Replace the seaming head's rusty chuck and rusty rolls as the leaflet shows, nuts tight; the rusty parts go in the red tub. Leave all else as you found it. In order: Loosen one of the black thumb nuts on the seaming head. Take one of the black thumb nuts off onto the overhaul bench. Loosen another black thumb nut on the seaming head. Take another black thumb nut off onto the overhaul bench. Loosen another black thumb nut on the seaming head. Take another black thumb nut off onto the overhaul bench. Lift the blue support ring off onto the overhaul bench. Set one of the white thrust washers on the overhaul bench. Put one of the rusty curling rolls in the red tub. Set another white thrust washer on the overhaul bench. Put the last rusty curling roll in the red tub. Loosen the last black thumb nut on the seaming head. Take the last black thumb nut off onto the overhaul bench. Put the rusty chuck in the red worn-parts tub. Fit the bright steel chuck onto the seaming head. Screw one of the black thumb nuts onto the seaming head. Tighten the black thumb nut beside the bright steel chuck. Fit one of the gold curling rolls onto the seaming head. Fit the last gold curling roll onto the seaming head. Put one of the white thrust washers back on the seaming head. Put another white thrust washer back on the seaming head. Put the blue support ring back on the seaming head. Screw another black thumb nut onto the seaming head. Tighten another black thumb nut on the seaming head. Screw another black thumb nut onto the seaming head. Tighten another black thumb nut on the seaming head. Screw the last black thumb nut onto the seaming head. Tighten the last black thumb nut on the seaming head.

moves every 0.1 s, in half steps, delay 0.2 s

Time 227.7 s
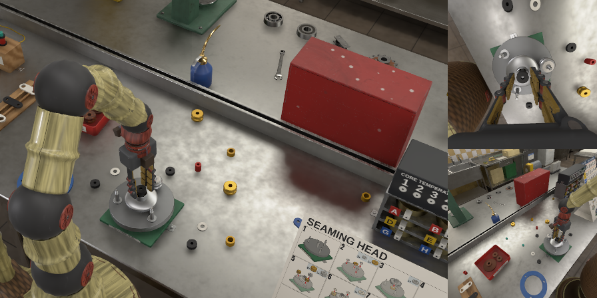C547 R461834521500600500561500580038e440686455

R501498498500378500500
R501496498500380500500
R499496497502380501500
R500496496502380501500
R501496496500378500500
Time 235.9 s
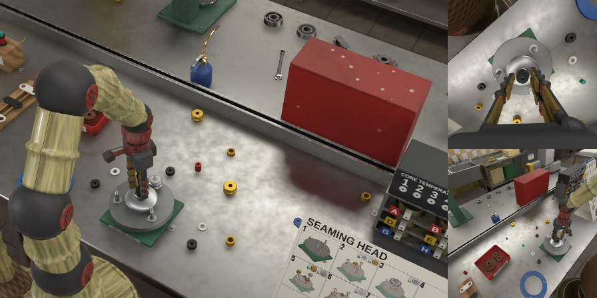C547 R461834521500600500435500576038e440686456

R499496497500378500500
R500496496501380498500
R501498496501380498500
R501498498502380501500
R501498498500378500500
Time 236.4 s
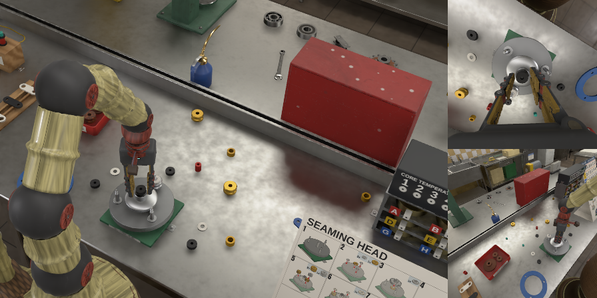C547 R461834521500600500402500481038e439686456

R501496498500378500500
R500496496500378500500
R499496497502404501500
R500498496502450501500
R499498497500486500500
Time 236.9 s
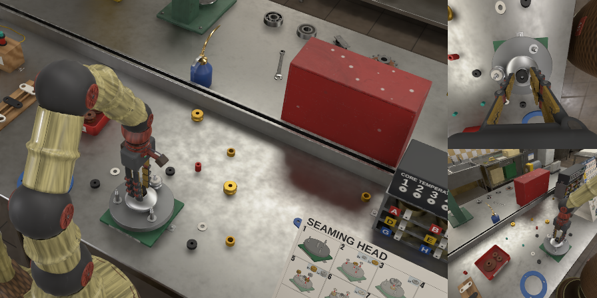C547 R461834521500600500467500406038e440686456

hold
R501496498
R501496496500500500482
hold
hold
